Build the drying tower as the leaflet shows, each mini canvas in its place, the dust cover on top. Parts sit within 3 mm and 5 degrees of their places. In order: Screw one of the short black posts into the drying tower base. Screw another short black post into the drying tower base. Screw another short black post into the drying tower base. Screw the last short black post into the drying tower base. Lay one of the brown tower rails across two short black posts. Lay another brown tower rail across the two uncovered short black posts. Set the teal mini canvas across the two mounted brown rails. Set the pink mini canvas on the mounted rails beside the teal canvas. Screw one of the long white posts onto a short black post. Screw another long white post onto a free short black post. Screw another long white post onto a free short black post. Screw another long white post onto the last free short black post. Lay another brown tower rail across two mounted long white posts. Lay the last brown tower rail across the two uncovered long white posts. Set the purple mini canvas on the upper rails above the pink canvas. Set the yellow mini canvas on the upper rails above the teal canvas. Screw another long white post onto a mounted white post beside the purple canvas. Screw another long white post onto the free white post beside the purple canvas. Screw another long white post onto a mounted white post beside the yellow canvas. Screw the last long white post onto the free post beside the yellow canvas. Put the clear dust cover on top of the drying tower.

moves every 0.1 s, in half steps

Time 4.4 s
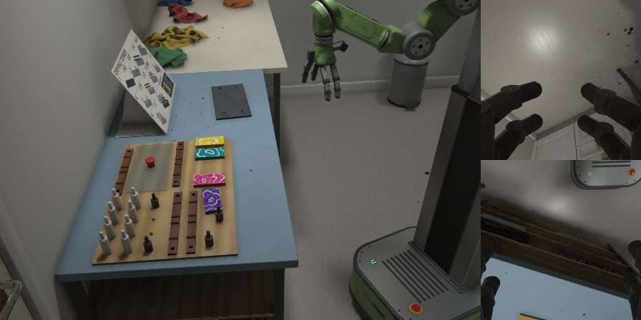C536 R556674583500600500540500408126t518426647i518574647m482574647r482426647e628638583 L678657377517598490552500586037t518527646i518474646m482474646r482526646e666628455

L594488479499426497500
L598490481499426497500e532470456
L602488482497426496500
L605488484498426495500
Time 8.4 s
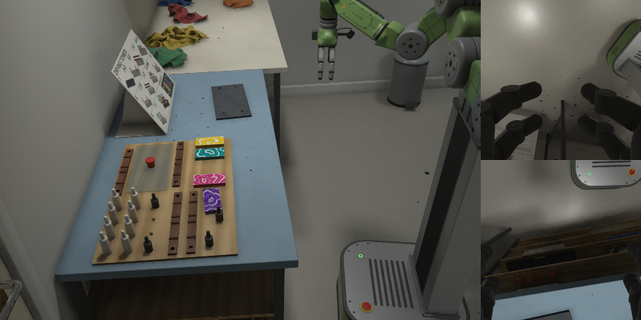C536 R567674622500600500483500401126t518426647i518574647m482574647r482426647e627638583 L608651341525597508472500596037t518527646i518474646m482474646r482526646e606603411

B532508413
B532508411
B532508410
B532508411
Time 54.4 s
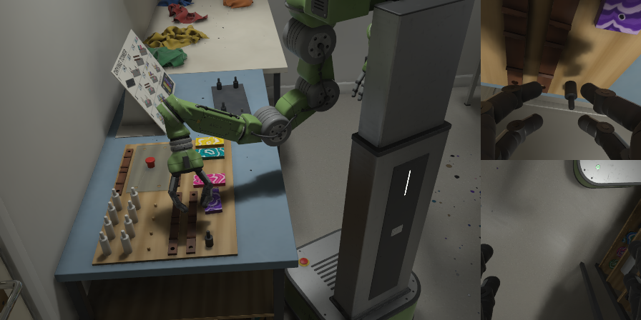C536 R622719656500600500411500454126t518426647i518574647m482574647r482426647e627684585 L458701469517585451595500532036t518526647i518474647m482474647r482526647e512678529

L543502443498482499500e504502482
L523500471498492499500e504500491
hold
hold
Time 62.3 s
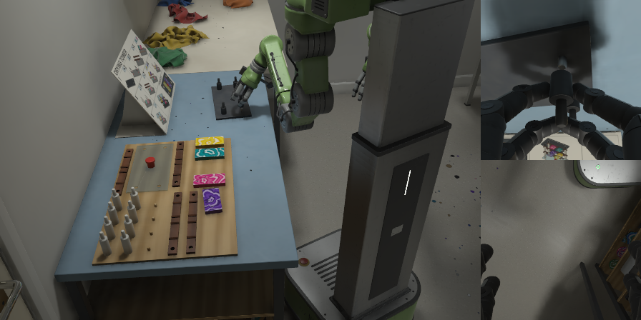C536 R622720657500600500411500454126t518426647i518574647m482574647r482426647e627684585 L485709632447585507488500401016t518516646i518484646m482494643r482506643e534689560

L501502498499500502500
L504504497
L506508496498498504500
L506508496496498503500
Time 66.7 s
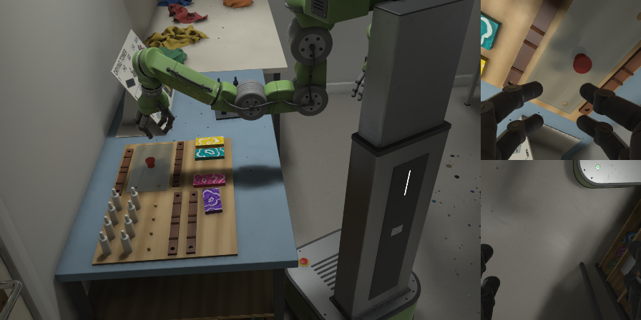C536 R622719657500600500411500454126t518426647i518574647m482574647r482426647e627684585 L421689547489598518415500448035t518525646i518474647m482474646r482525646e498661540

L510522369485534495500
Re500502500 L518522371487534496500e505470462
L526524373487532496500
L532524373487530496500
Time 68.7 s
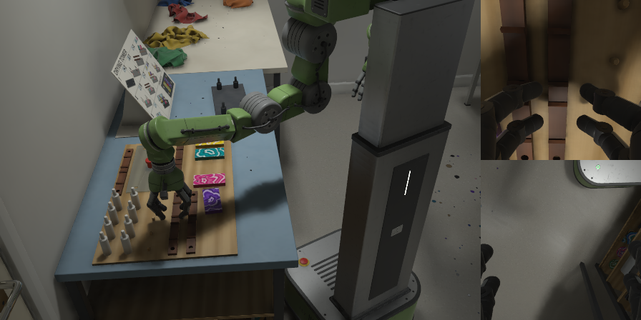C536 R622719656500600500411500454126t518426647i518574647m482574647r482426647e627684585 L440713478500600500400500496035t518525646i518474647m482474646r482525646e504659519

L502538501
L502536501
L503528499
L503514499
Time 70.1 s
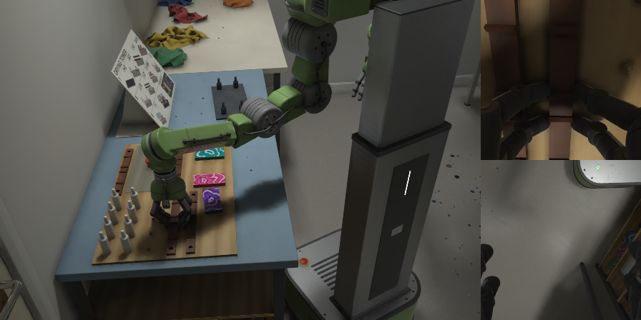C536 R622719656500600500411500454126t518426647i518574647m482574647r482426647e627684585 L440720478500600500400500495020t518518646i518482646m482482646r482518645e505663519

Lm500512496r500488496
hold
Lt500493498
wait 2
L501484503
L502466510
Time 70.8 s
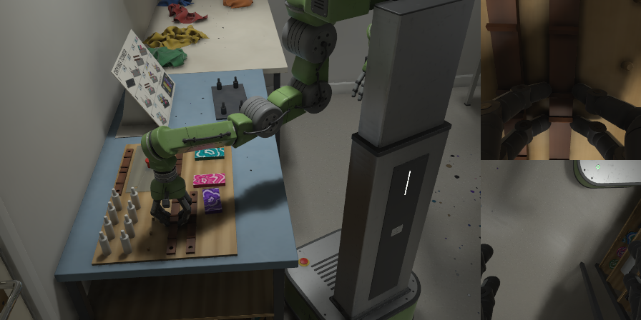C536 R622719656500600500411500454126t518426647i518574647m482574647r482426647e627684585 L440718479500600500400500496019t518518646i518483646m482483645r482518645e505663519

L502454537
L505458569
L508468604
L510476627e534516554
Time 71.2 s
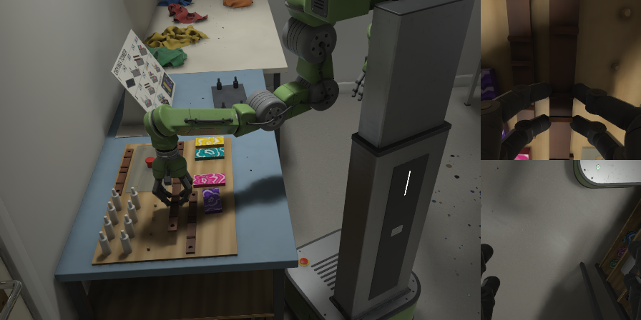C536 R622719656500600500411500454126t518426647i518574647m482574647r482426647e627684585 L441710494500600499400500496019t518518646i518483646m482483645r482518645e508661526

L513484639500498500500e537526553
L517486641e534520550
L518486642503498499500e532516544
L519488640503498499500e527512537
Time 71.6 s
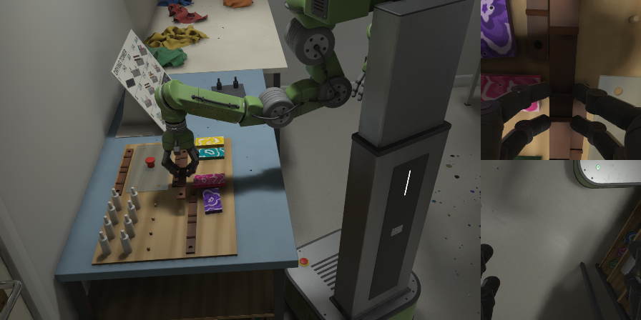C536 R622719657500600500411500454126t518426647i518574647m482574647r482426647e627685585 L444707523499600499400499494019t518518646i518483646m482483645r482518645e516666536

Re500498500 L521488641e524510534
L523488642503498499500
L526488641
L528488640503498499500
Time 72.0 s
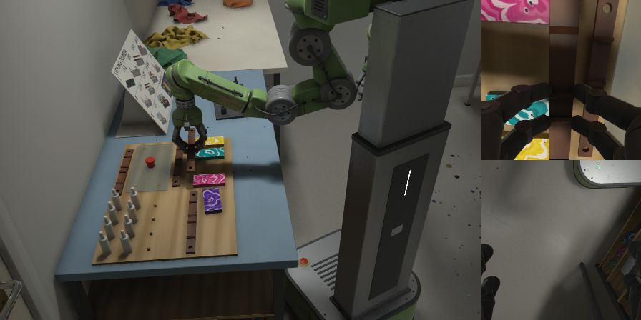C536 R622719657500600500411500454126t518426647i518574647m482574647r482426647e627684585 L448705552500600499400499493019t518518646i518483646m482483645r482518645e521667543

L531486639
L533486640501498498500
L535488639501496498500
L536488637
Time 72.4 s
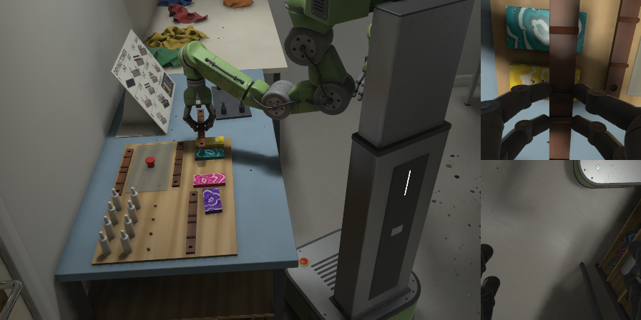C536 R622719657500600500411500454126t518426647i518574647m482574647r482426647e627684585 L455703581500600498400500491019t518518646i518483646m482483645r482518645e520667549

L539488636
L541486637504498500500e486486549
L543486636e485482555
L546486635502498501500e486480562
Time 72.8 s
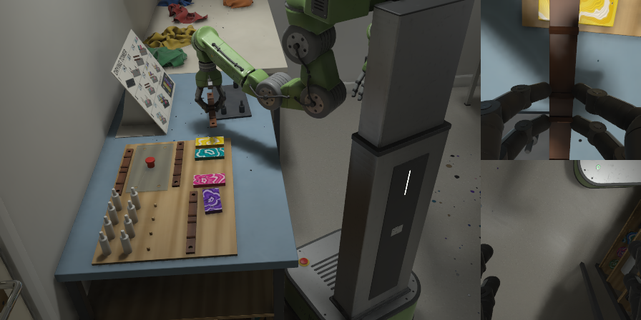C536 R622719657500600500411500454126t518426647i518574647m482574647r482426647e627684585 L463700608500600499401500490019t518518646i518483646m482483645r482518645e518664559

L548486636e488476567
L548488632e489472570
L547494620503498499500e493474565
L542506602e496488558
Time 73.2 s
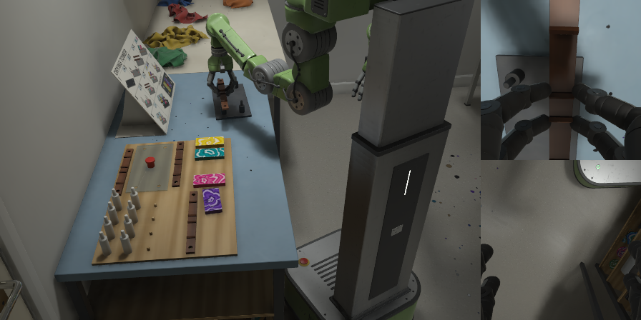C536 R622719657500600500411500454126t518426647i518574647m482574647r482426647e627684585 L473699634500600498401500489019t518518646i518483646m482483645r482518645e515658573

L528518571e498504541
L517528539e500514522
L506520514e501512507
L503508504e501508503
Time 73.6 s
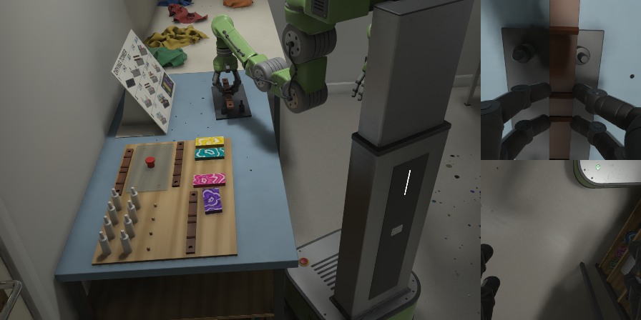C536 R622720657500600500411500454126t518426647i518574647m482574647r482426647e627684585 L476704642500600498401500489019t518518646i518483646m482483645r482518645e515659579

L500498500t500492497i500511497
L501498498502500501500
hold
hold
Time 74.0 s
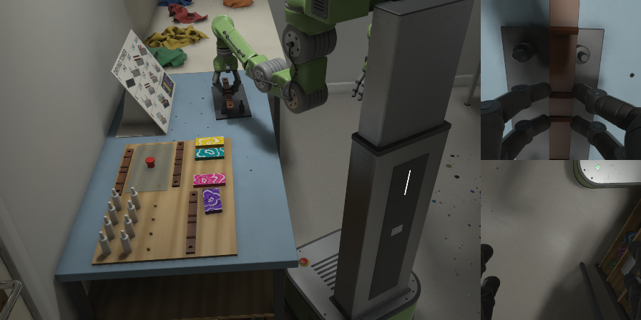C536 R622719657500600500411500454126t518426647i518574647m482574647r482426647e627684585 L476703642500600500401500489019t518518646i518483646m482483645r482518645e515660579

L493498514
L483500530
L476500546
L472502553500500500500
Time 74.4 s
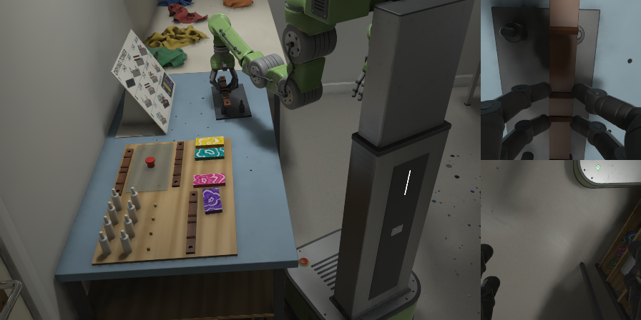C536 R622719657500600500411500454126t518426647i518574647m482574647r482426647e627684585 L473704648500600499401500489019t518518646i518483646m482483645r482518645e512659584

L475504552
L479508543500500500500
L488510525
L496512509
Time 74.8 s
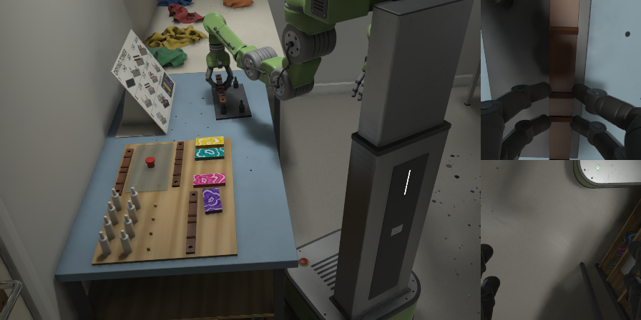C536 R622720657500600500411500454126t518426647i518574647m482574647r482426647e627684585 L468706657501600498401501489019t518518646i518483646m482483645r482518645e508655593

L501514498
L502516496
L501516498
L501516498
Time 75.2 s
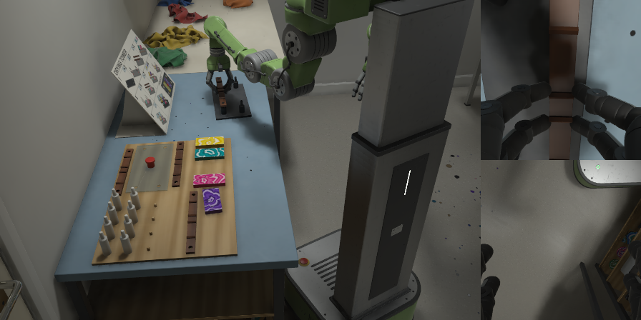C536 R622719657500600500411500454126t518426647i518574647m482574647r482426647e627684585 L469710657500600499401500489019t518518646i518483646m482483645r482518645e508658592

L501514498
L501512498
L501508498
hold
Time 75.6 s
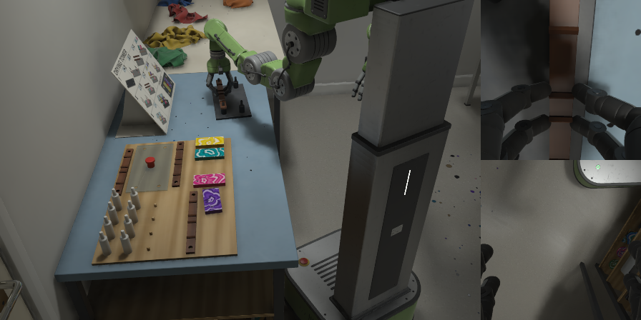C536 R622719657500600500411500454126t518426647i518574647m482574647r482426647e627684585 L468712657500600499401500489019t518518646i518483646m482483645r482518645e508659592

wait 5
Li500512496m500510497r500489497
hold
hold
Lt500496499i500506498m500505499r500495499
L501498498t500501500i500501500m500501500r500500499
Li500499500m500499500r500501500
L501494498t500501500i500498500m500498500r500501500
L500480496t500502500i500498500m500498500r500502500
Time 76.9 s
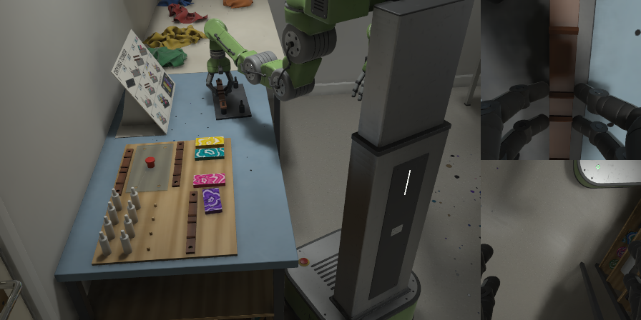C536 R622720657500600500411500454126t518426647i518574647m482574647r482426647e627684585 L469711657501600499401500489023t518520646i518481646m482480646r482520646e508659592

L497466492t500503500i500497500m500497500r500503500
L483460472t500505500i500494500m500495500r500505500
L466464446
L445478416t500503500i500496500m500496500r500503500
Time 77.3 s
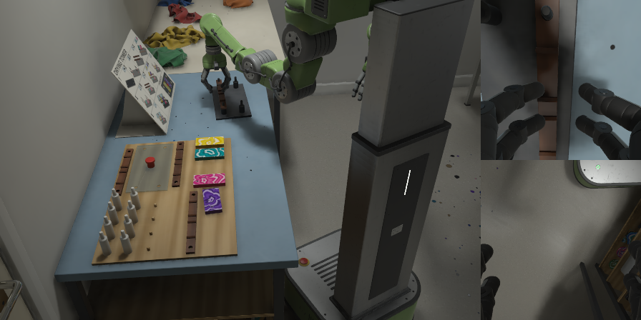C536 R622720657500600500411500454126t518426647i518574647m482574647r482426647e627684585 L465705652500600499401500489032t518524646i518476646m482476646r482524646e507657589

L432492396498502499500
L426502387
L423504383499502502500r500501500
L423506383499502502500
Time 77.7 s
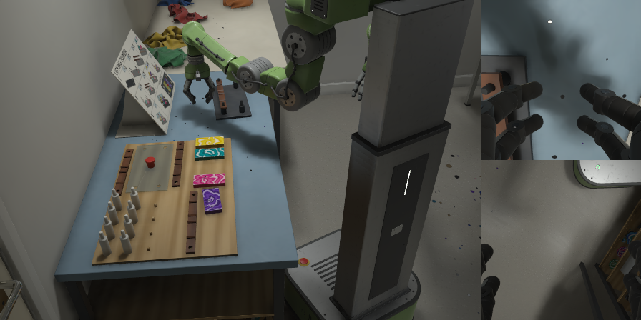C536 R622719657500600500411500454126t518426647i518574647m482574647r482426647e627684585 L448705626500600499401500490035t518526646i518474647m482474646r482525646e503658577

L425506384500504500500
L426506387
L424504386e472490456
L425506384499502502500
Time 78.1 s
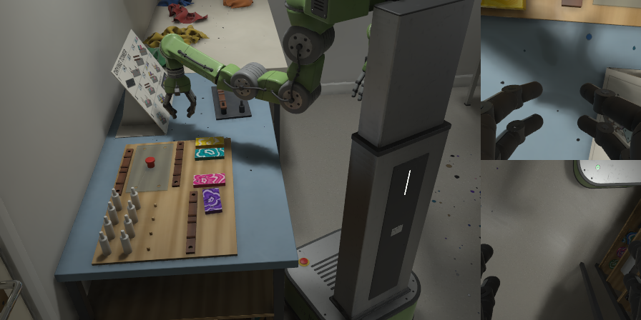C536 R622720657500600500411500454126t518426647i518574647m482574647r482426647e627684585 L434706606501600500400501492036t518526646i518474647m482474646r482526646e498658566

L427504385499504502500
L427506385
L426504387499502502500
L426504387499502502500
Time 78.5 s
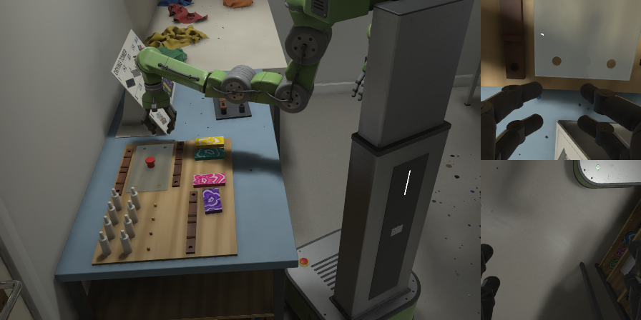C536 R622719657500600500411500454126t518426647i518574647m482574647r482426647e627684585 L416707580501600500400501494036t518526646i518474647m482474646r482526646e490656558

L426504387499504502500
L424504386
L426504387
L428502390501502503500
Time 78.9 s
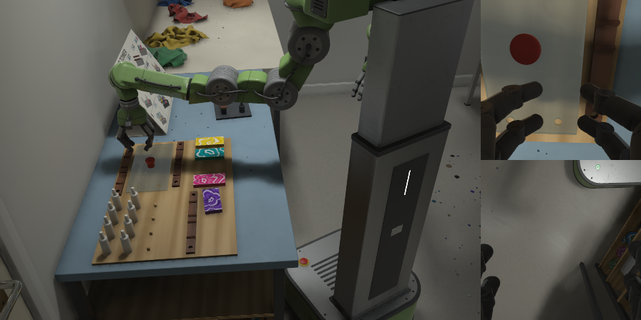C536 R622719657500600500411500454126t518426647i518574647m482574647r482426647e627684585 L401709556501600500400501496036t518526646i518474647m482474646r482526646e478652549

L436502398
L450500420
L464500445
L483498472
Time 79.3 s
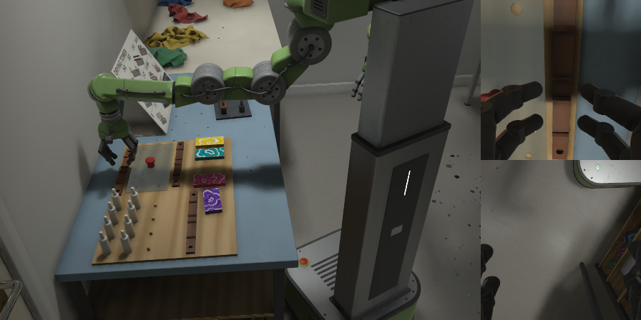C536 R622719656500600500411500454126t518426647i518574647m482574647r482426647e627684585 L391710541501600500400501497036t518526646i518474647m482474646r482526646e468646541

hold
hold
hold
hold
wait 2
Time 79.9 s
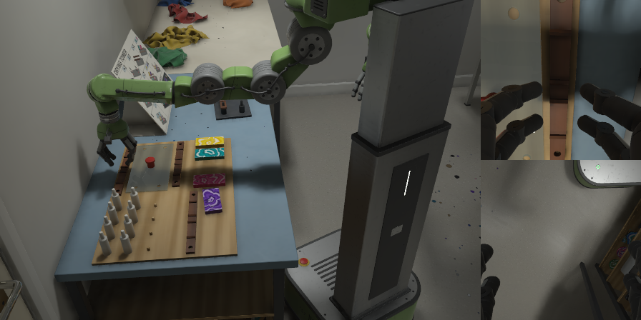C536 R622719657500600500411500454126t518426647i518574647m482574647r482426647e627684585 L390710541500600500400500497036t518526646i518474647m482474646r482526646e468646541

L502496501
hold
hold
hold
L500516500
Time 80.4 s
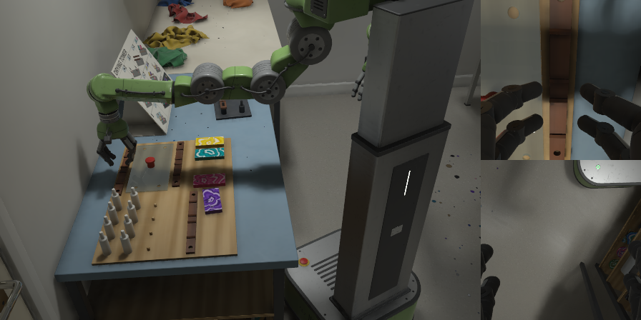C536 R622719657500600500411500454126t518426647i518574647m482574647r482426647e627684585 L390709541500600500400500497036t518526646i518474647m482474646r482526646e468646541

L499532502
L499542502
L500538500
L496524498500500500500
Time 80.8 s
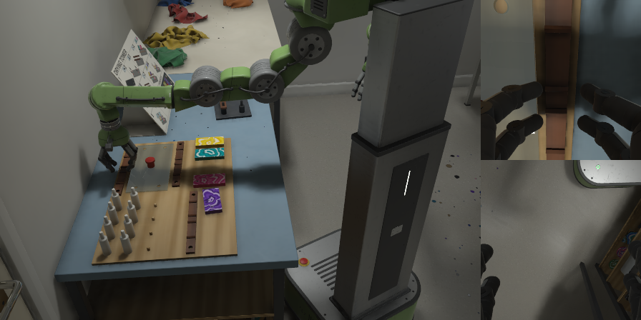C536 R622719657500600500411500454126t518426647i518574647m482574647r482426647e627684585 L390717541500600500400500496036t518526646i518474647m482474646r482526646e467649541

L494506499
L492496498
L494498499
L492496498
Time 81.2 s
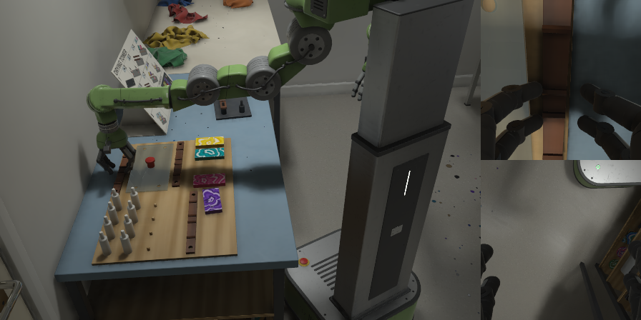C536 R622719657500600500411500454126t518426647i518574647m482574647r482426647e627684585 L388718541500600500400500496036t518526646i518474647m482474646r482526646e464647541

L494498499
L496496500
L501498498
L507498499
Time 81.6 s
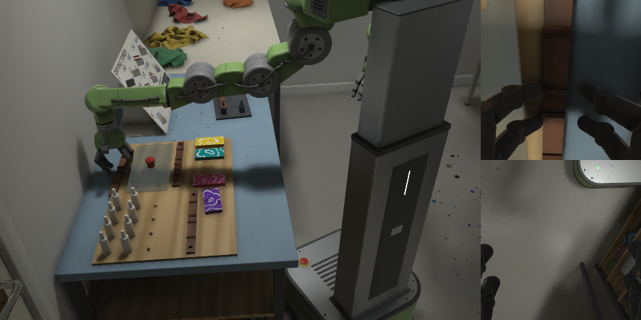C536 R622719657500600500411500454126t518426647i518574647m482574647r482426647e627684585 L386718541500600500400500497036t518526646i518474647m482474646r482526646e463645541

L513500500
L515500501
L512500499
L507502499
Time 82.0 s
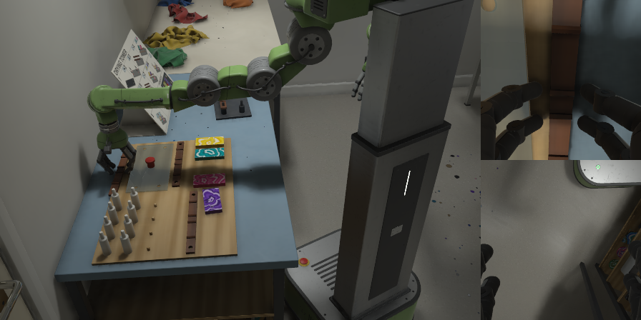C536 R622719657500600500411500454126t518426647i518574647m482574647r482426647e627684585 L388719541500600500400500497036t518526646i518474647m482474646r482526646e465648541

hold
L503502499
hold
L503498499
hold
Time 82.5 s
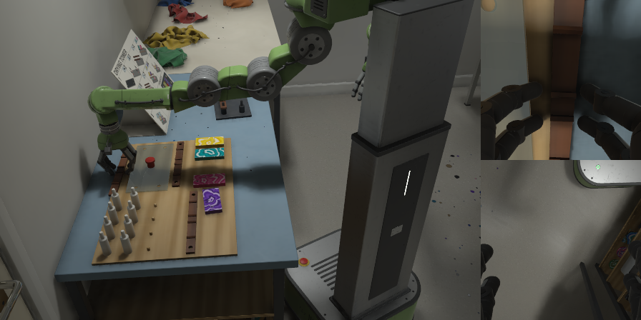C536 R622719657500600500411500454126t518426647i518574647m482574647r482426647e627684585 L388719541500600500400500497036t518526646i518474646m482474646r482526646e465648541

Lt500498500i500502500m500502500r500498500
Lt500493500i500508500m500507500r500493500
Lt500489500i500511500m500511500r500489500
Lt500498499i500504499m500504499r500496499
Lt500495498i500509497m500509497r500491497
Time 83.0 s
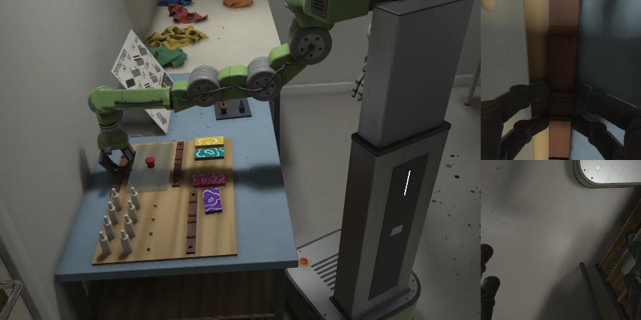C536 R622719657500600500411500454126t518426647i518574647m482574647r482426647e627684585 L388719541500600500400500497022t518519646i518481647m482481646r482519646e465648541

Lt500492497i500513495m500512496r500489496
Li500511497
Li500510497
hold
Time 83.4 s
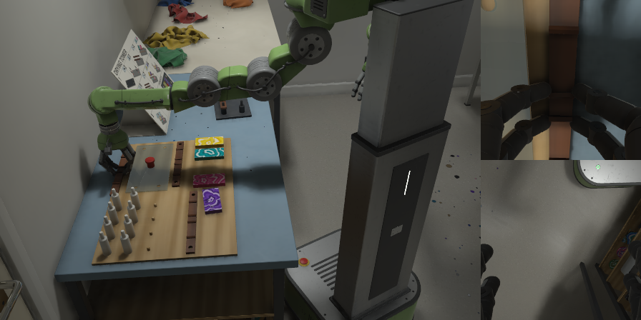C536 R622719657500600500411500454126t518426647i518574647m482574647r482426647e627684585 L388719541500600500400500497019t518518646i518483646m482482646r482518645e465648541

hold
L504480500
L507460503
L517436515
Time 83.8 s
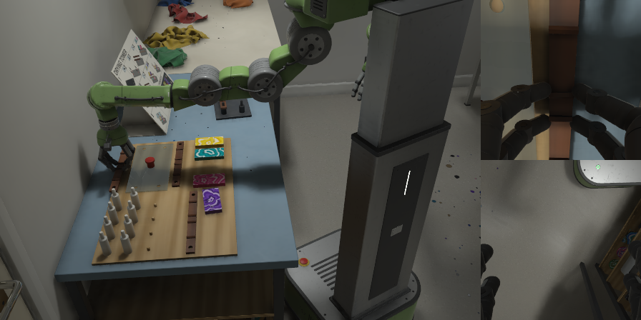C536 R622719657500600500411500454126t518426647i518574647m482574647r482426647e627684585 L389715542500600500400500496019t518518646i518483646m482482646r482518645e466648541

L534426530
L560428555
L581442577500498500500
L594460590
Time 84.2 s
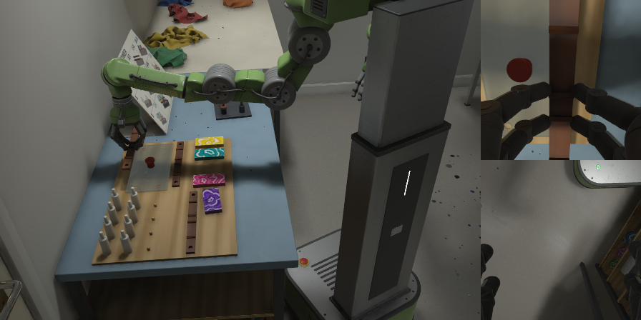C536 R622719657500600500411500454126t518426647i518574647m482574647r482426647e627684585 L401701554498600500400498496019t518518646i518483646m482482646r482518645e476649546

L599474594499498497500
L603486596500498496500
L602494598502496496500
L602502598
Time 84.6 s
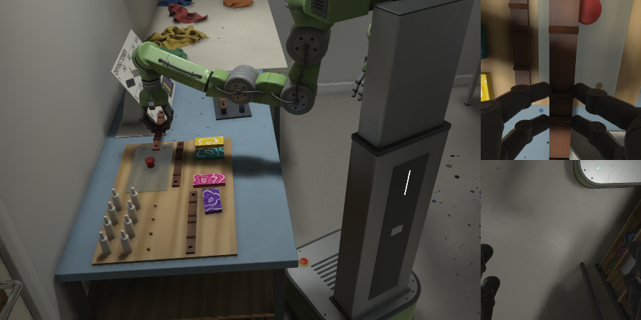C536 R622719657500600500411500454126t518426647i518574647m482574647r482426647e627684585 L422699574499600500400499494019t518518646i518483646m482482646r482518645e492654553

L602504598501496498500e568516526
L603504596499496497500e564512524
L603504596e558512523
L602506598501496498500e552516521
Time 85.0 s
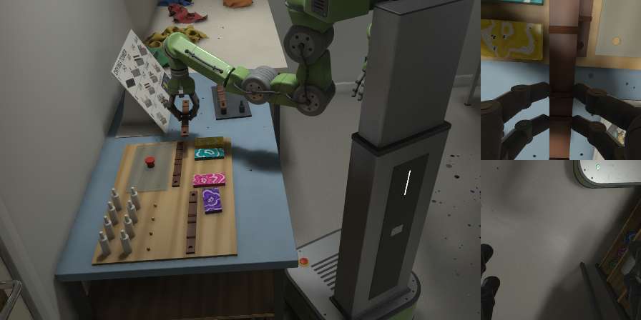C536 R622719657500600500411500454126t518426647i518574647m482574647r482426647e627684585 L442700593499600499400499492019t518518646i518483646m482482646r482518645e506658558

L600506597e548512521
L600506597501496498500
L603506596
L603506596501498498500
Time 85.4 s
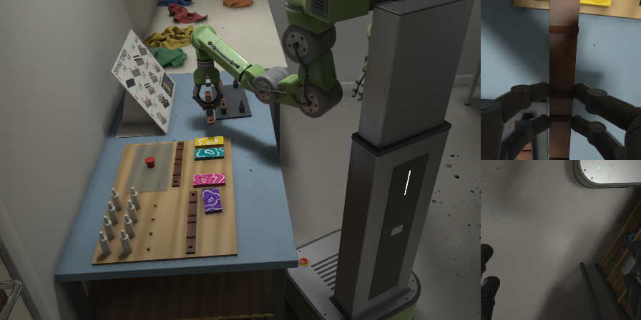C536 R622719657500600500411500454126t518426647i518574647m482574647r482426647e627684585 L460701611499600499401499489019t518518646i518483646m482482646r482518645e515660562

L601504595501496498500
L600504597
L599504594
L593504589501498498500e519502540
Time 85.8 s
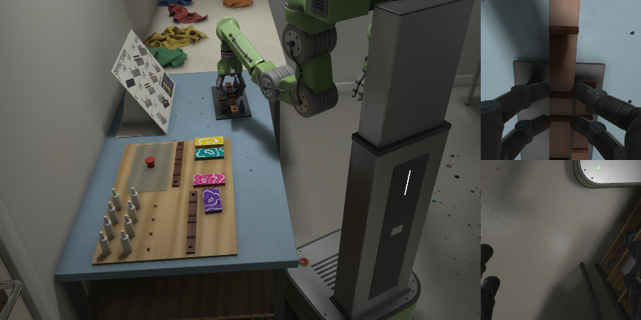C536 R622719657500600500411500454126t518426647i518574647m482574647r482426647e627684585 L480702630499600499401499488019t518518646i518483646m482482646r482518645e521662569

L583504577e517498539
L563502559e514496531
L544502539
L524500520503500499500
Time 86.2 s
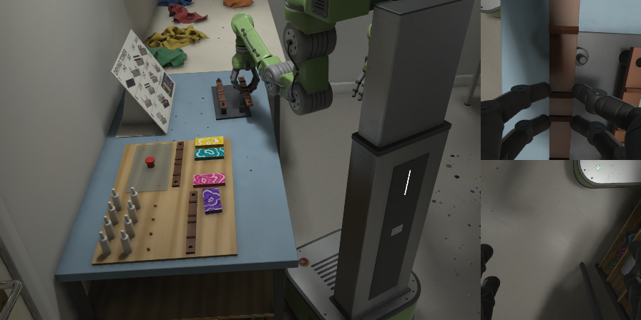C536 R622720657500600500411500454126t518426647i518574647m482574647r482426647e627684585 L494703644500600499401500487019t518518646i518483646m482482646r482518645e523662576

hold
hold
hold
hold
hold
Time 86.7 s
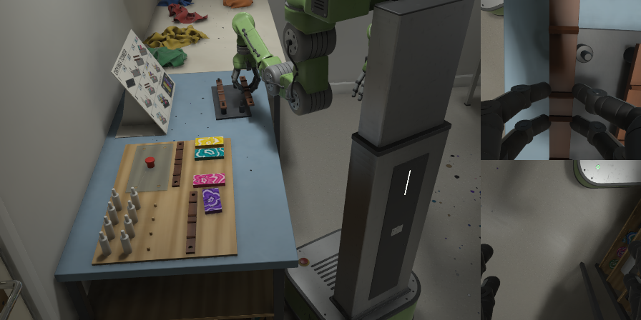C536 R622719657500600500411500454126t518426647i518574647m482574647r482426647e627684585 L495703644500600500401500487019t518518646i518483646m482482646r482518645e524662577

hold
L499498497
hold
L499500497
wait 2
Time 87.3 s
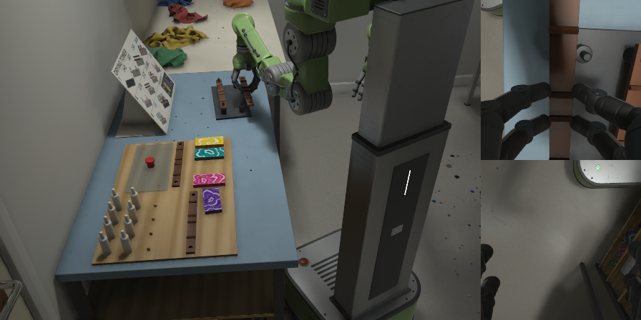C536 R622720657500600500411500454126t518426647i518574647m482574647r482426647e627684585 L494703644500600500401500487019t518518646i518483646m482482646r482518645e524662577

L492498512
L484498528
L474500545
L470504554
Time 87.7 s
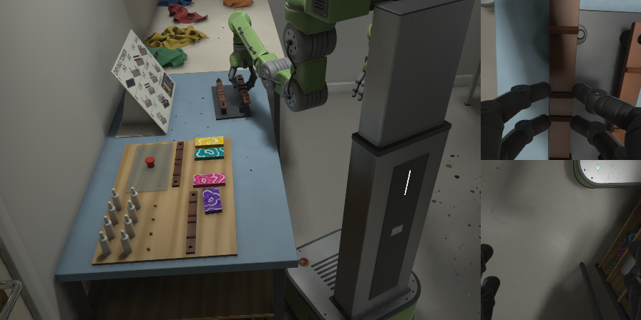C536 R622719657500600500411500454126t518426647i518574647m482574647r482426647e627684585 L490704651500600499401500487019t518518646i518483646m482482646r482518645e521661582

L471506551502502501500
L476510540
L487512523502502501500
L495514506
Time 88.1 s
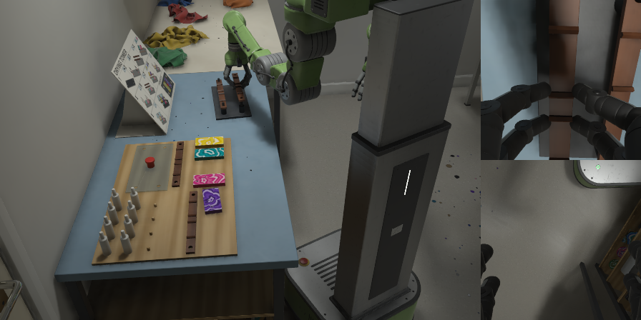C536 R622720657500600500411500454126t518426647i518574647m482574647r482426647e627684585 L486706659500600499401500488019t518518646i518483646m482482646r482518645e517660590

L501514498
L501514498
L501516498
L501516498
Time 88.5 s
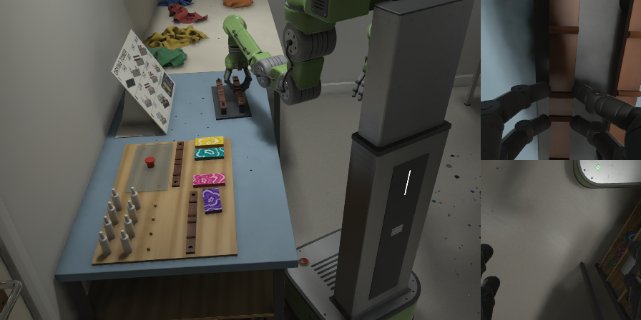C536 R622720657500600500411500454126t518426647i518574647m482574647r482426647e627684585 L486709659500600500401500488019t518518646i518483646m482482646r482518645e517662590

L501516498
L501514498
L501508498
hold
hold
